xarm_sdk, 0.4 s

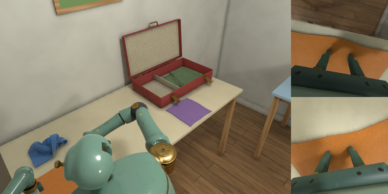R 494 -124 16, 0 -1 -100, -100 0 0, 51. L 495 208 16, 0 1 -100, 100 0 0, 49. Base. Camera -319 163 1037, 63 -52 -57, -65 -76 -4
right.set_servo_cartesian([494.3, -123.5, 15.6, 179.8, -0.4, -90.2])
right.set_gripper_position(390)
left.set_servo_cartesian([494.5, 208.1, 15.8, 180.0, -0.5, 89.8])
left.set_gripper_position(375)
base.move(0.0, 0.0, 0.0)

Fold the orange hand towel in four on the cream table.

right.set_servo_cartesian([494.7, -123.6, 12.2, 179.7, -0.5, -90.2])
right.set_gripper_position(313)
left.set_servo_cartesian([494.8, 208.1, 12.4, 179.9, -0.5, 89.8])
left.set_gripper_position(320)
